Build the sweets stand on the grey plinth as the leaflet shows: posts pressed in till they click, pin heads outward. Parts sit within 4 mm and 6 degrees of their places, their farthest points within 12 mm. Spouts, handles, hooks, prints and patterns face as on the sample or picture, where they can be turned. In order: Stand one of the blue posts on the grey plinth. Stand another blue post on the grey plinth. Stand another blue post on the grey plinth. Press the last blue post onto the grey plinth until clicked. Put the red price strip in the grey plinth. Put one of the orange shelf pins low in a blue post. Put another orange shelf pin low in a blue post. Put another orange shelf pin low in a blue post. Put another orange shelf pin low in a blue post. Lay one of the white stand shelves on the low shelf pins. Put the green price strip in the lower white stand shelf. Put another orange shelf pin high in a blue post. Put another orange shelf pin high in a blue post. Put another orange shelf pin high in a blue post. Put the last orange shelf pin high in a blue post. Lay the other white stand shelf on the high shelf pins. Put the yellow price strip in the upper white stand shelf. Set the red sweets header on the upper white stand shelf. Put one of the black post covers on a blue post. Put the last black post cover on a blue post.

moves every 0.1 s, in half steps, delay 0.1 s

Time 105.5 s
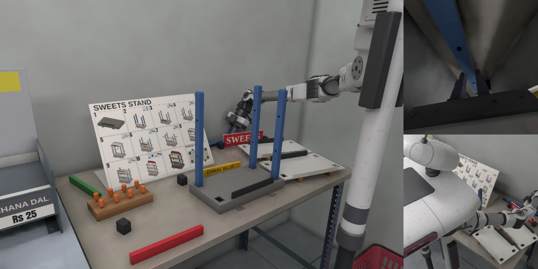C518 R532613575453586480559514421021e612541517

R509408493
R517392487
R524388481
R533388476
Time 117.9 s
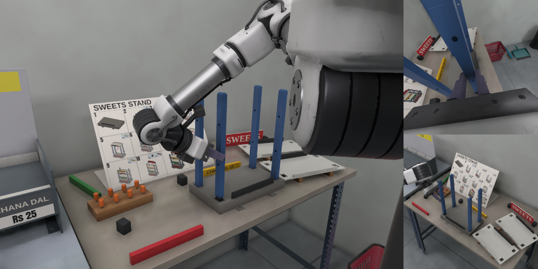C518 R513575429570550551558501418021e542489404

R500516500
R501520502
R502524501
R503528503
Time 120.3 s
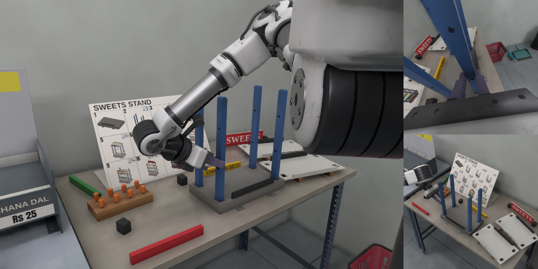C518 R513580429572547551558501418022e540494406

R503526503
R501498502
R500478500
R500474500
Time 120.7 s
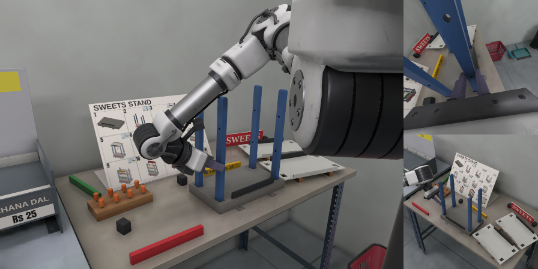C518 R513582429571550550558501418022e540496406

hold
hold
R498502501
hold
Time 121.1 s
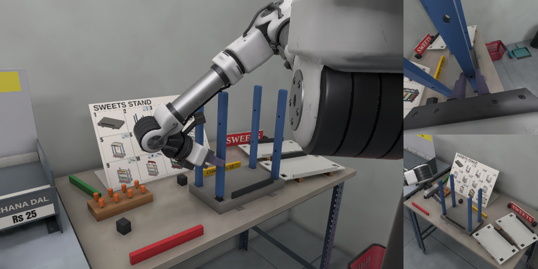C518 R513579429570550551558501419021e541493405

hold
R500504500
R500510500
R500512500
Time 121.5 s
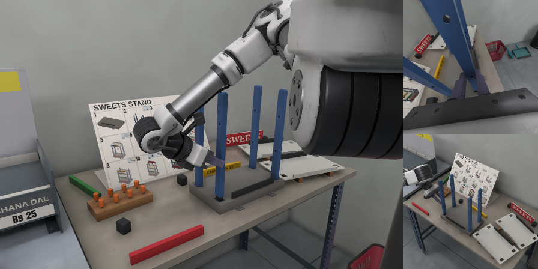C518 R513579429570550551558501419021e541493405

R500510500500500500510
R500506500500500500509
R500504500
hold
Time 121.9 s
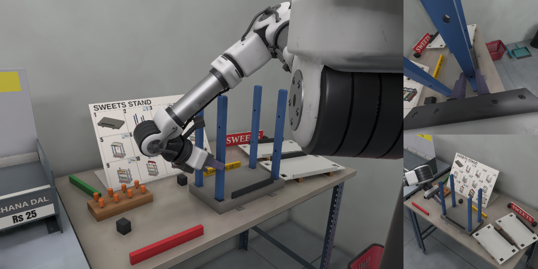C518 R513581429570550551558501419027e541494406

hold
hold
R501500502
R505500505
R510500507
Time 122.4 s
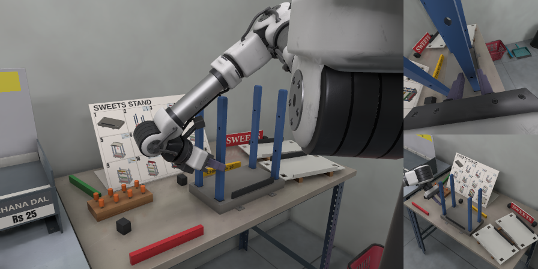C518 R513582429570550551558501419030e540495406

R513500509
R511500509
R508500506
hold
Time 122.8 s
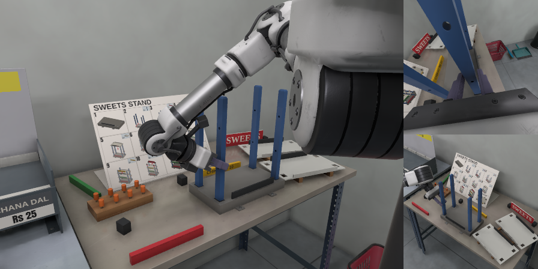C518 R515582431570550551558501419030e542494405

hold
R500500500500500500482
hold
hold
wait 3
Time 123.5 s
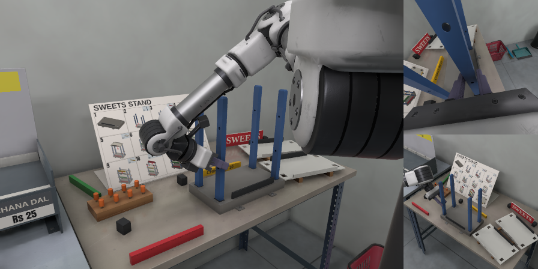C518 R516582431570550551558501419022e543494405

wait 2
R500506500
R501514502
R502520501
R503526503
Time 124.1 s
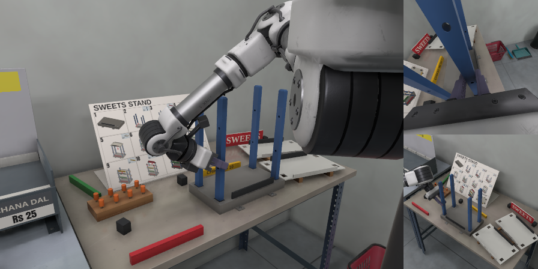C518 R516582431570550551558501418022e542494405

R503528503
hold
R500510500
R498496501
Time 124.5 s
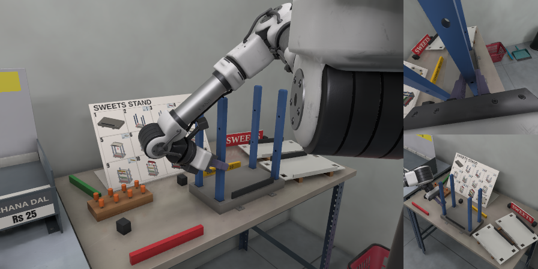C518 R516582431571548551558500418022e541495406

R498494501
R498492501
hold
hold
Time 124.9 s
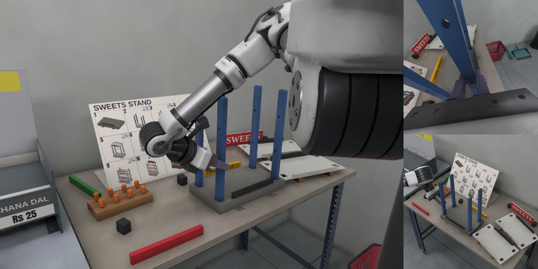C518 R516582431571550550558500418022e542494406

R500500500500500500500
hold
hold
hold
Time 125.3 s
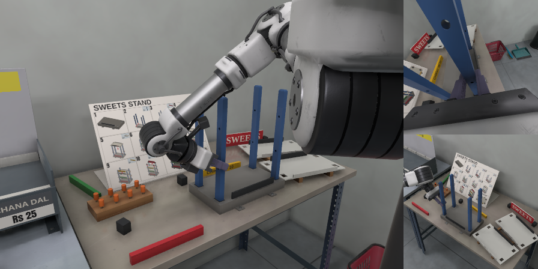C518 R516582431571550550558500418022e543494406

R500500500500500500518
hold
hold
hold
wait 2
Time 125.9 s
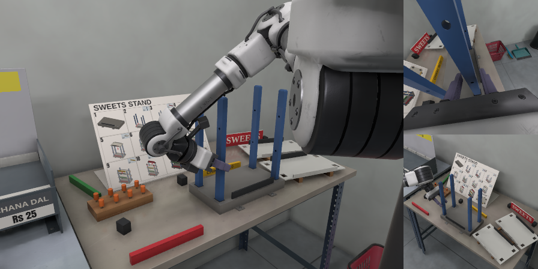C518 R516582431571550550558500418040e543494406

R495494495
R481482484502500501500
R461476473501500502496
R442486462499500502500
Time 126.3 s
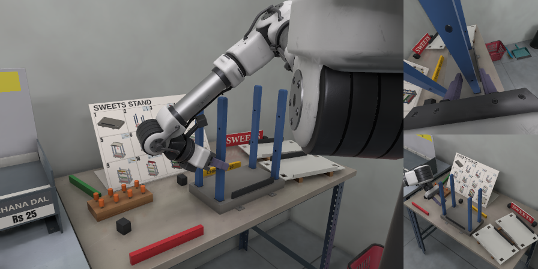C518 R513580429570550551558501418040e542494405

R434504456494500508500
R438522455488500518500
R449534460481500528500
R460540461478500533500
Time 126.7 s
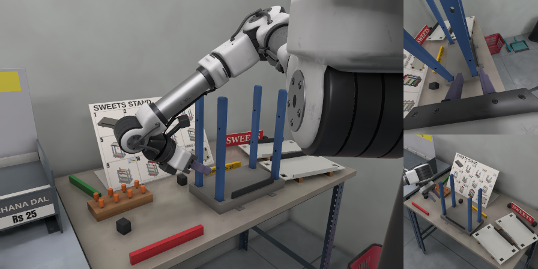C518 R501582420566558548558501418036e535496406

R468540461476500534500
R477538456476500532500
R483534453476502532500
R482528451478502533500
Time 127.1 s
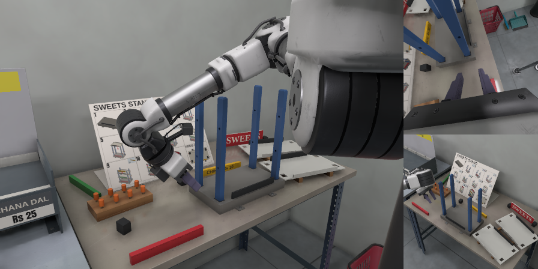C518 R495589412550579536557502418036e542500407

R478524452478500533500
R474520451476500534500
R472518452476500532500
R470516452476502532500
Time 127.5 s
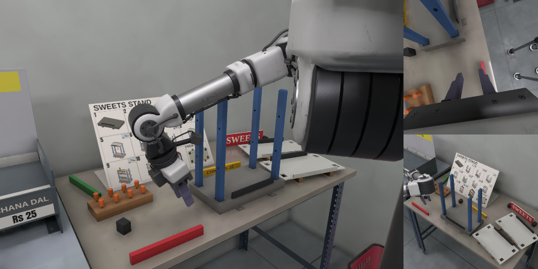C518 R490594402530593523556502417036e553505406

R469516455476500532500
R469514455476500534500
R469516455479500531500
R469518455484502523500
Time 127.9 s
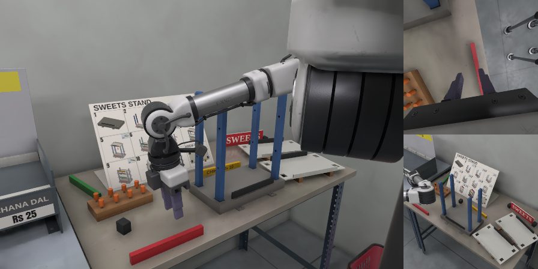C518 R483597393508599507556501417036e563513404

R472520458489500513500
R479522469
R488518480499500502500
R496512493
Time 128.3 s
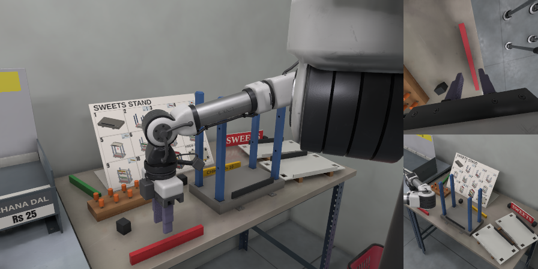C518 R478601386499600501556501417036e564519404

R499506498
hold
hold
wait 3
R502514499
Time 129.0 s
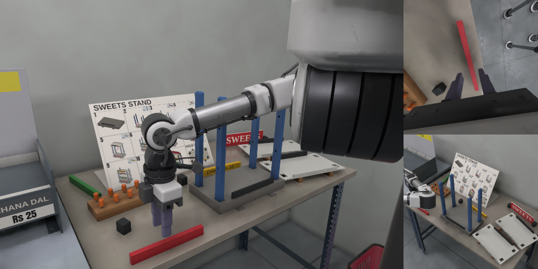C518 R478602385499600501555501417036e563521404

R502528499499500498500
R502540499
R502542501499500498500
R502538499
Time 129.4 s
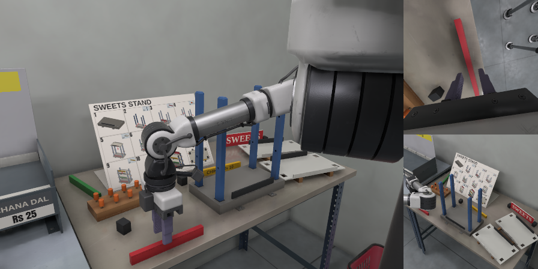C518 R478608385500600501555501417036e563523404

R502530499
R500520500
R500512500
R500506500
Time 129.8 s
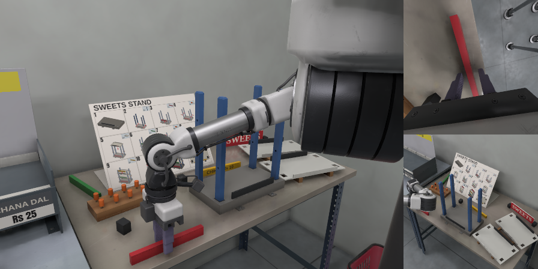C518 R479614385500600500555500417036e562527404

hold
hold
R500500500500500500464
hold
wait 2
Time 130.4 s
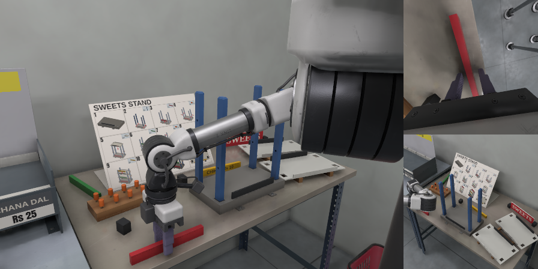C518 R479614385500600500555500417035e562527404

hold
hold
hold
hold
R500480500
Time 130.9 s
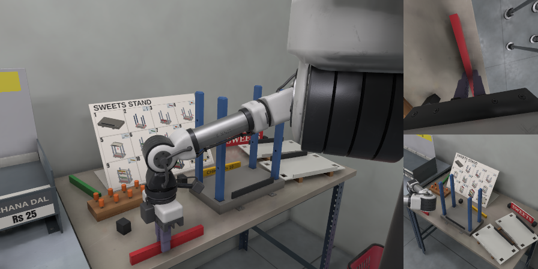C518 R479614385500600500555500417011e562527404

R500456500500498500500
R501428502500494500500
R503410503500488500500
R504398507500478500500
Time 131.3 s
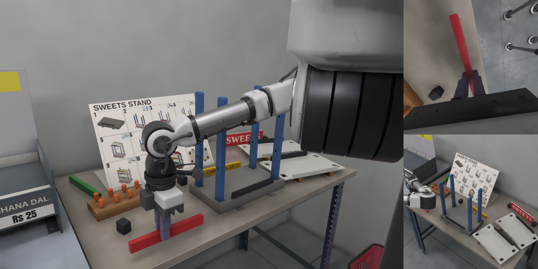C518 R479607385500600501557501418011e563523404

R507396509500470500500
R507402510500464500500
R507410510500460500500
R510418512499460498500
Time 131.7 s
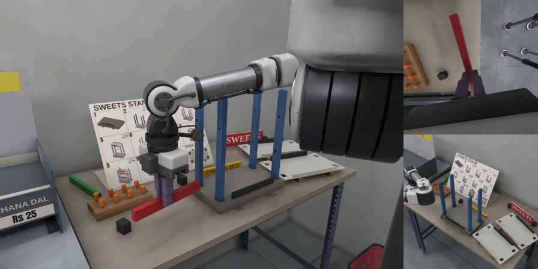C518 R480584387499600501574501432011e567510403

R512420513498460499500
R513420515498460501500e523468485
R515420517500460500500e523474485
R517422516500460500500
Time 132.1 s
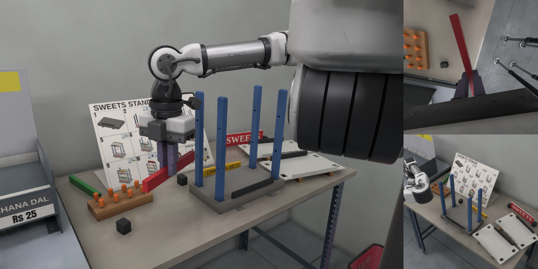C518 R482569390500600500588500453011e571501400

R520422519500460500500
R522424521500460500500
R525424522500460500500
R529426523500460500500
